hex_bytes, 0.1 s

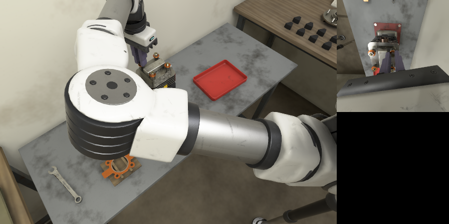R -105 481 507, -1 100 1, -82 -1 58, 12. Base. Camera 1458, -4 84 55, 100 4 0

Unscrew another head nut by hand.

7FE80A7FF800800800C10800800800
